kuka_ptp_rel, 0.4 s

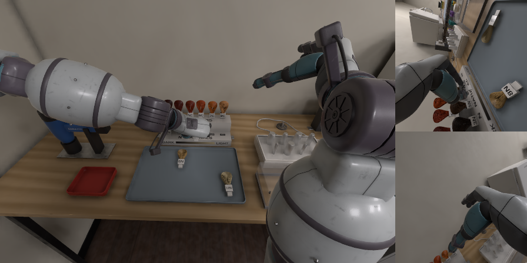R joints 62 -12 -17 139 -7 -89 60, 672 24 401, 62 68 -39, 79 -52 33, 119, tips 21 -14 152, 30 130 154, 6 130 155. L joints -33 115 44 127 27 -32 21, 705 259 96, 61 27 -75, -42 91 -1, 8, tips 22 -38 154, 24 -76 155, 9 -55 79. Torso joints 398. Camera 226 35 539, 71 32 -63, 42 -91 0

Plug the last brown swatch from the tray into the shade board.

R: PTP_REL {A1 0.01, A2 -0.01, A3 -0.03, A4 0.11, A5 -0.03, A6 -0.09, A7 0.00}
L: PTP_REL {A1 -10.17, A2 1.82, A3 6.58, A4 -2.75, A5 -21.26, A6 -5.64, A7 7.77}
L: GRIP(0.0)
